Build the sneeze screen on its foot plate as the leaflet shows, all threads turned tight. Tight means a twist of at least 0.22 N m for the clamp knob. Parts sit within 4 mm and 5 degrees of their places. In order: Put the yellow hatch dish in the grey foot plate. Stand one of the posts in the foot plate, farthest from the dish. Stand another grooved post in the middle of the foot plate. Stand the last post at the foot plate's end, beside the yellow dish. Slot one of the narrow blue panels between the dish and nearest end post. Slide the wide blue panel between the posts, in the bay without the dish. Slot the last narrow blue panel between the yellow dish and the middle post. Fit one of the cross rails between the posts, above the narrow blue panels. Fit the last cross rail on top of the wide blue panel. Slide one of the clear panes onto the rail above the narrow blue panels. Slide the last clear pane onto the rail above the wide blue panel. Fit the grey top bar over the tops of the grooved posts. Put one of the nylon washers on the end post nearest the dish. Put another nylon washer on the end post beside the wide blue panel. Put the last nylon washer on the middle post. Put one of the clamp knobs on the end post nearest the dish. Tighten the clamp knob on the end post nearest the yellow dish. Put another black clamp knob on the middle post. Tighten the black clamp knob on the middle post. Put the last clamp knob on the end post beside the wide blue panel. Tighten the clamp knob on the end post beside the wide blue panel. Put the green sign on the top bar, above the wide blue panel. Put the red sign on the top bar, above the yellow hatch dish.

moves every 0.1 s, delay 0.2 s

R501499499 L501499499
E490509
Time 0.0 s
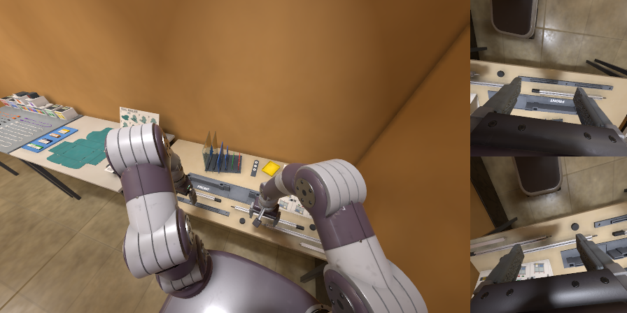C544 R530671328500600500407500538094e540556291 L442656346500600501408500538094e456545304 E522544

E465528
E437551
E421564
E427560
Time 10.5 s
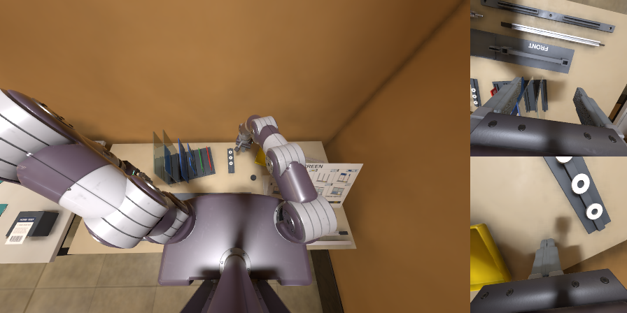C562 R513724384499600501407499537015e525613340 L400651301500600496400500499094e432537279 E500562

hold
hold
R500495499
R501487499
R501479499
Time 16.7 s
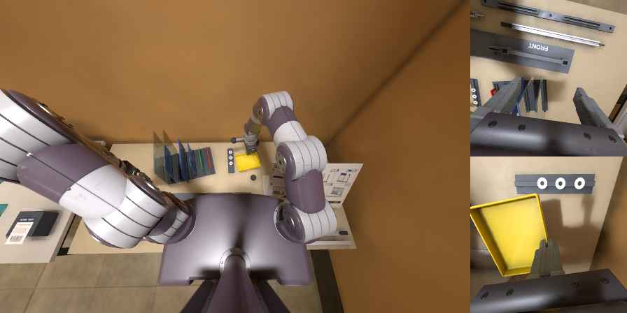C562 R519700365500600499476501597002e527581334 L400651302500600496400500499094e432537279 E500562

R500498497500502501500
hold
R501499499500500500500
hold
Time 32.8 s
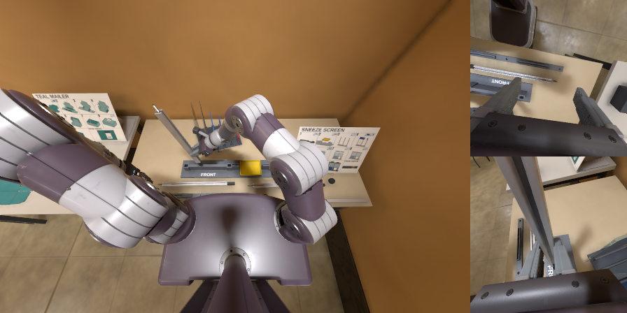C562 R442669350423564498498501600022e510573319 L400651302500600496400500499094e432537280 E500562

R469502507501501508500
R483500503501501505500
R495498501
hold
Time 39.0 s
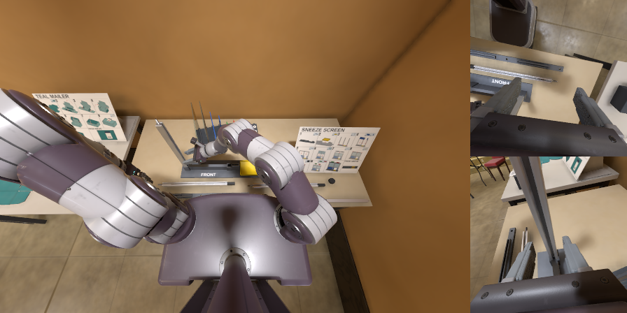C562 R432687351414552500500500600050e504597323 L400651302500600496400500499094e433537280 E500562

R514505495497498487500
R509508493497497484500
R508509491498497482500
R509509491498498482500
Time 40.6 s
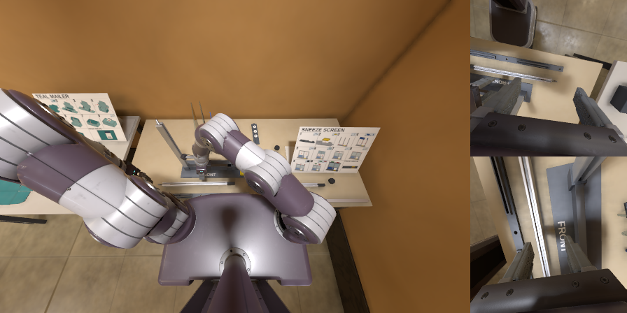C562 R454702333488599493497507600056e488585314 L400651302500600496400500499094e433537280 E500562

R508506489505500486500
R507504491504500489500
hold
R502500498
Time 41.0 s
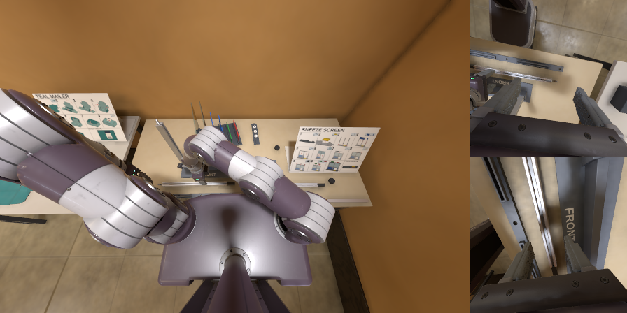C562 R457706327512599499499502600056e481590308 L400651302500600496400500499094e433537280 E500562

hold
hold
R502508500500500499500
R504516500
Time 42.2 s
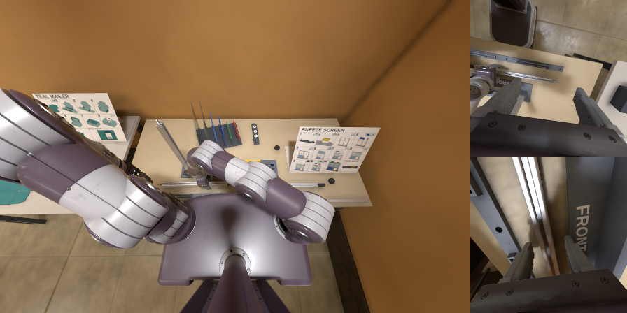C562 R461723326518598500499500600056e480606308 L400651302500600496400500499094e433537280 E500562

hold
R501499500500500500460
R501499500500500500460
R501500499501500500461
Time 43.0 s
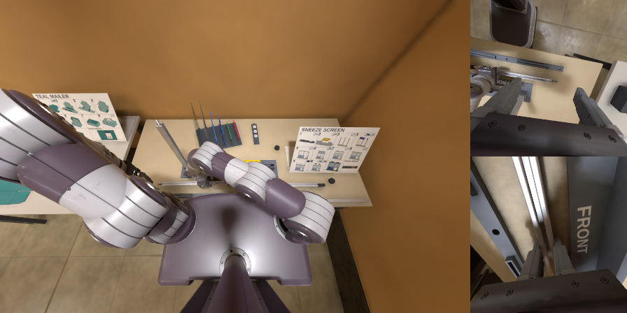C562 R461724326518598501499499600022e479607308 L400651302500600496400500499094e433537280 E500562

R501490499
R501480500
R501472501500498501500
R502468502500495500500
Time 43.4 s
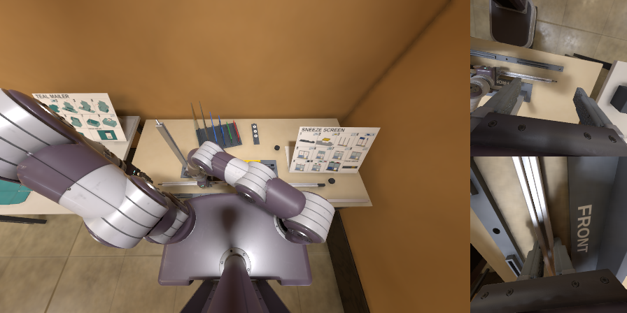C562 R461723326518598501499499600022e479605308 L400651302500600496400500499094e433537280 E500562

R504471505501491500500
R505476508501487500500
R506480509501483500500
R506482510500482500500
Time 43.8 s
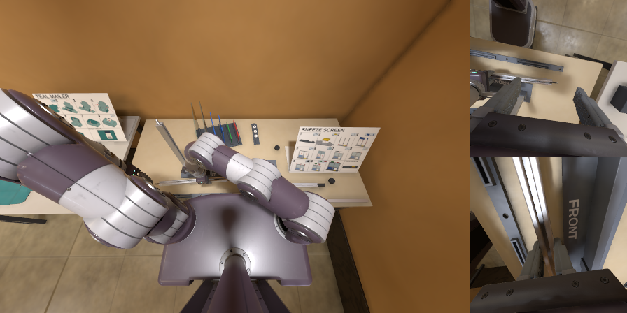C562 R462711328518598503491499600022e481594307 L400651302500600496400500499094e433537280 E500562

R506483509500482500500
R506482509500482501500
R506482509500482501500
R505482509499482501500
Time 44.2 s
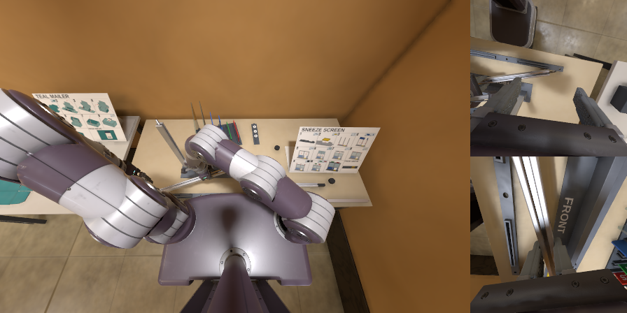C562 R464703332517598508464498593022e483586308 L400651302500600496400500499094e433537280 E500562

R505482509499482501500
R506482510500482500500
R506483509500482500500
R506483509500482500500
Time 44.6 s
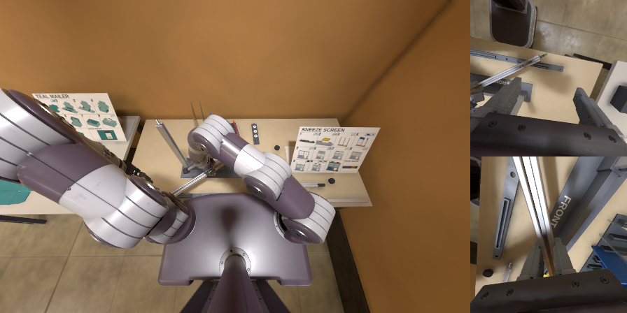C562 R466697336513598511441498581022e487578309 L400651302500600496400500499094e433537280 E500562

R507483509501483500500
R507483508501482500500
R508483508501482500500
R508483509501482500500
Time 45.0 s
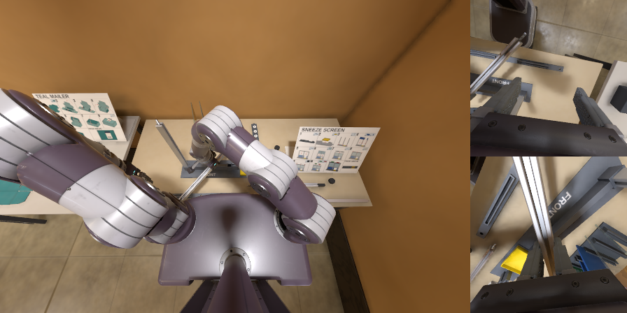C562 R469689341509598516418498558022e491572310 L400651302500600496400500499094e433537280 E500562

R508483509502482499500
R508484508502483499500
R508484508502483499500
R508484509503482499500
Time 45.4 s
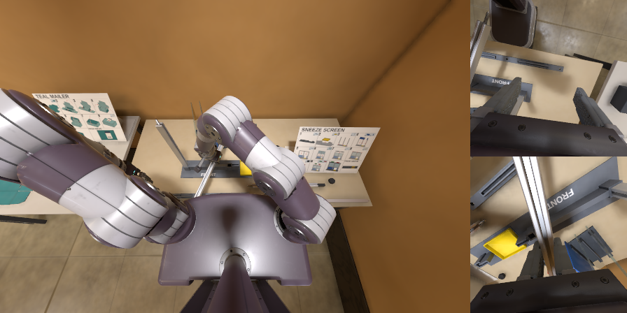C562 R472683344505598520406498535022e495565310 L400651302500600496400500499094e432537280 E500562

R508485508503482499500
R508485508503482498500
R508485508503483498500
R507485507503483499500
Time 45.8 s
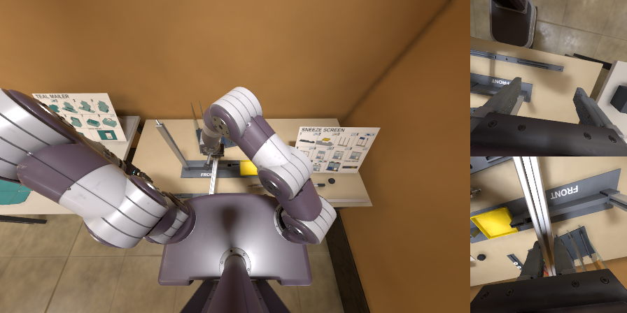C562 R475676349501597525400499507022e500560310 L400651302500600496400500499094e432537280 E500562

R506485507504483499500
R507484508504482498500
R506484508504482498500
R505485508505483499500
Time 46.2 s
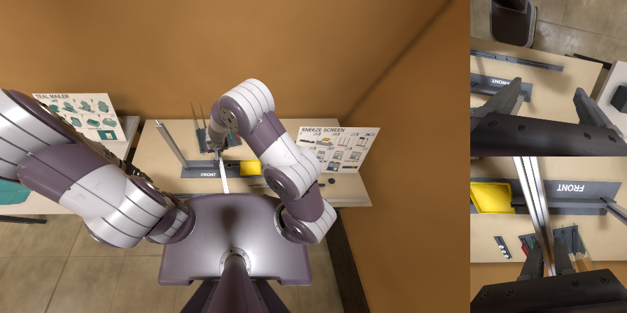C562 R477670353495595530402502479022e506555309 L400651302500600496400500499094e432537280 E500562

R505485507505483499500
R506485507504483498500
R506485507504483498500
R505487506505483498500
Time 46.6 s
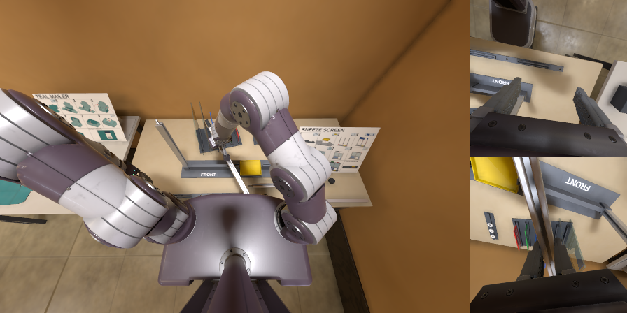C562 R480662357487593536414507450022e511550308 L400651302500600496400500499094e432537280 E500562

R505487505505483498500
R506486504505484498500
R506486504505484498500
R507487504505483497500
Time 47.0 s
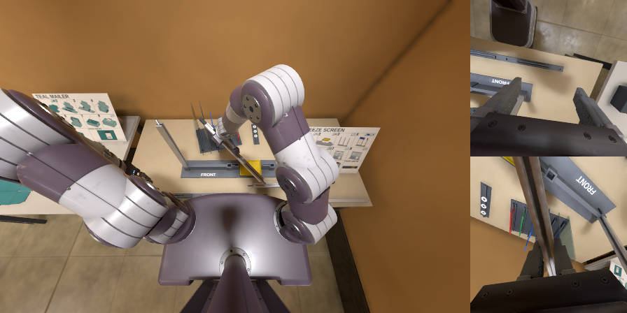C562 R481656361480590538431515429022e516547307 L400651302500600496400500499094e432537280 E500562

R507488504505483497500
R507488504505483497500
R507489503506483497500
R508490502506484497500
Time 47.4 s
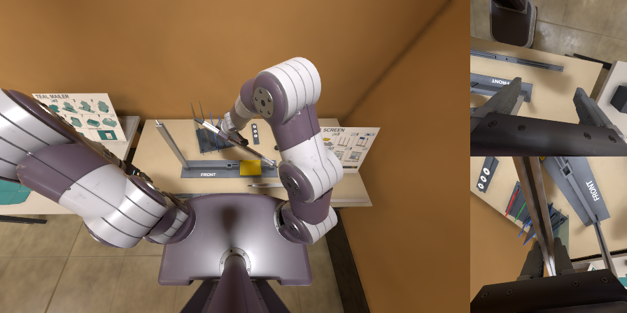C562 R484650364473588539453523415022e521543307 L400651302500600496400500499094e432537280 E500562

R506493500503491498500
hold
hold
R501500499501500500500
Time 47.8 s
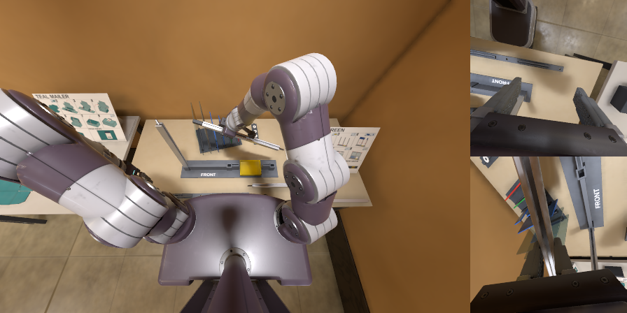C562 R486646365467586539474531409022e524541306 L400651302500600496400500499094e432537280 E500562

hold
hold
hold
R501499498500499499500
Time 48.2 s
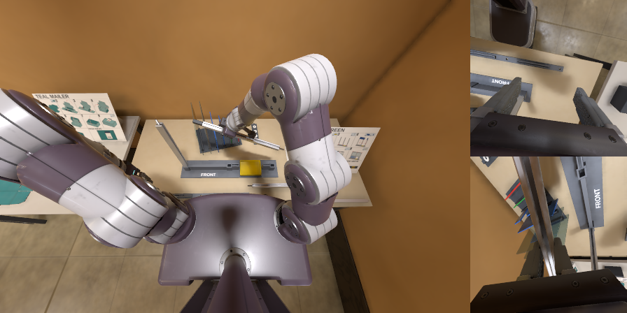C562 R486647365467586540473532409022e525542306 L400651302500600496400500499094e432537280 E500562

hold
R503497499501496499500
R506492501504489498500
R508491502507485498500
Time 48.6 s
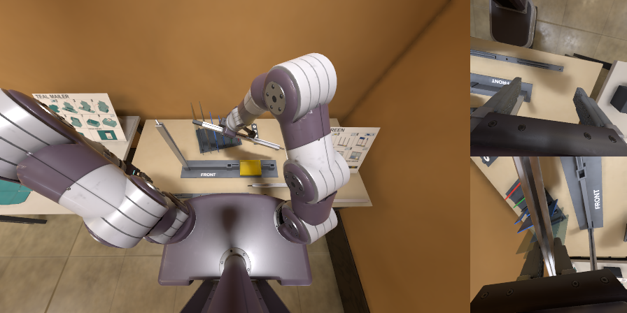C562 R486647365467586539474532409022e525541306 L400651302500600496400500499094e432537280 E500562

R508491502507484498500
R508491502507484497500
R507492502508484497500
R506493502509484497500
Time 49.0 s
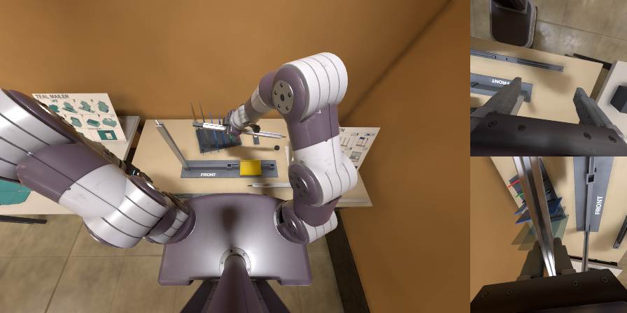C562 R488643367461583539495540409022e528541305 L400651302500600496400500499094e432537280 E500562

R506494502509484498500
R506494502509484498500
R505496501509485498500
R504497502510485499500
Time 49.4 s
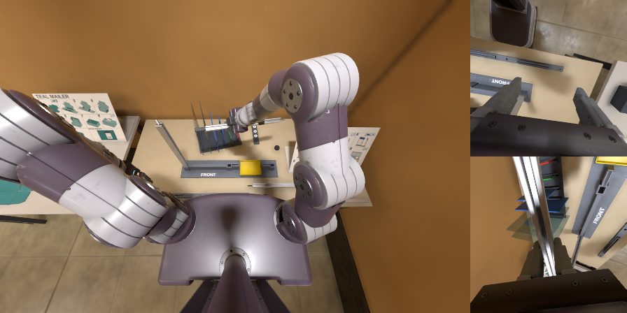C562 R490641368455580539516550415022e532541305 L400651302500600496400500499094e432537280 E500562

R503498502510485499500
R503499502511486499500
R502500501512486499500
R501501501512485500500
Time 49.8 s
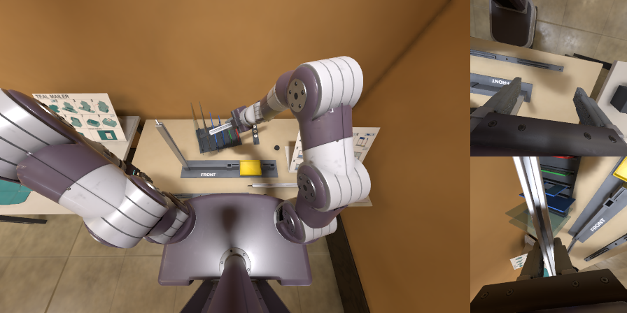C562 R492640369445575537539562432022e535542306 L400651302500600496400500499094e432537280 E500562

R501503501512486500500
R501504501513487500500
R500504501513487500500
R500504500513487500500
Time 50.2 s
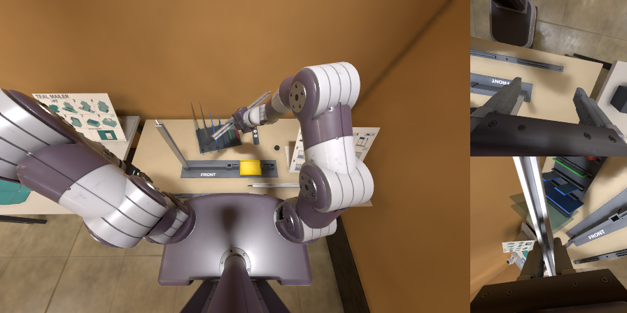C562 R492641370437569537553572455022e537546309 L400651302500600496400500499094e432537280 E500562

R500505499514488501500
R500506499515488501500
R500506499515488501500
R500507498515489500500
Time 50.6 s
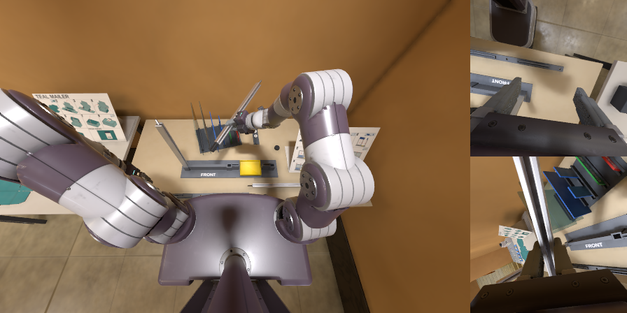C562 R491644371430561536559579482022e539551312 L400651302500600496400500499094e432537280 E500562

R500507498515489500500
R500506496515489501500
R500507495515490501500
R501507495516490501500
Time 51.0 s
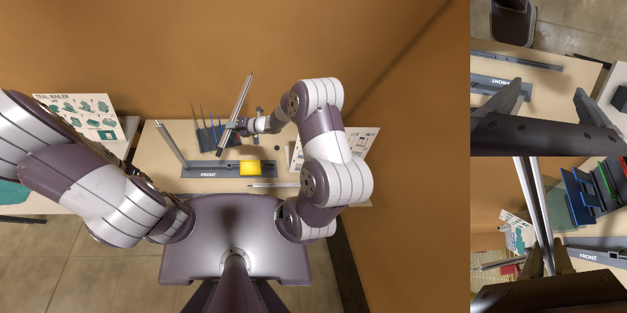C562 R491647371423553536559580511022e540558315 L400651302500600496400500499094e432537280 E500562

R500506494516489501500
R500507493515489501500
R500507492515490501500
R500507490515489501500
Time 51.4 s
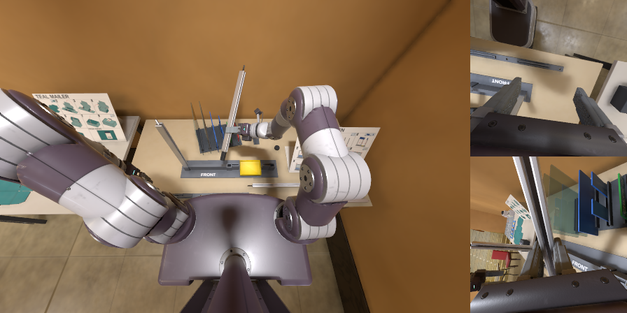C562 R490651369416543534554574540022e542564319 L400651302500600496400500499094e432537280 E500562

R500506490515489501500
R500507490516490501500
R500507489516490502500
R499507489515489502500
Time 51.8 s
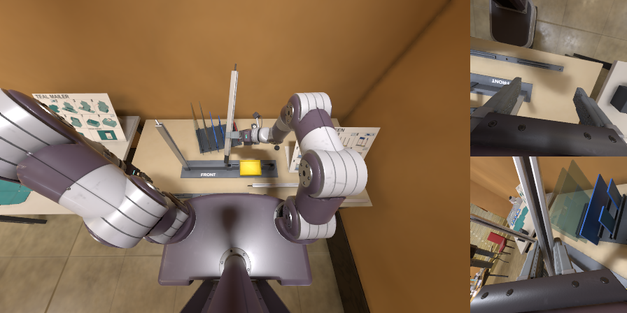C562 R490654366411536529546564561022e544571321 L400651302500600496400500499094e432537280 E500562

R499507489515489501500
R500507490515490502500
R500507490515490502500
R499508490515489502500
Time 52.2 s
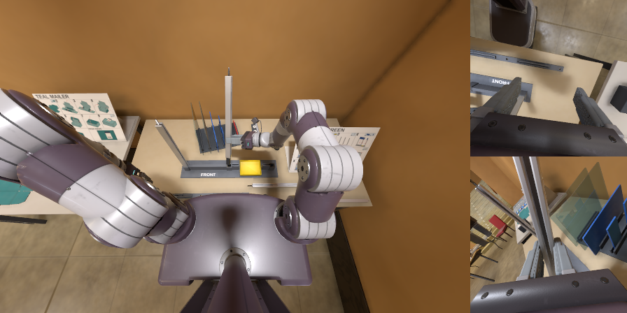C562 R489658361406528521532544584022e545578324 L400651302500600496400500499094e432537280 E500562

R499509491515489502500
R499510492515490502500
R499510493515490502500
R499510494513491502500
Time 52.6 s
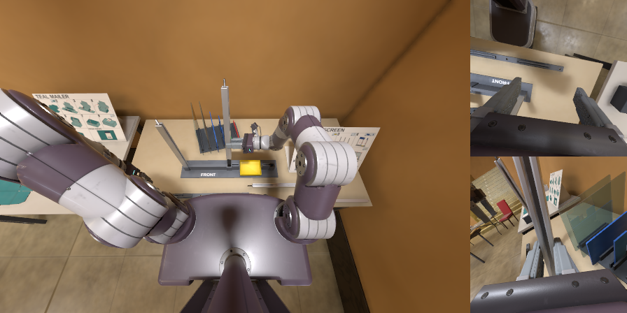C562 R489663357403521511516523596022e546586326 L400651302500600496400500499094e432537280 E500562

R500508495510493501500
R500505497507496500500
hold
hold
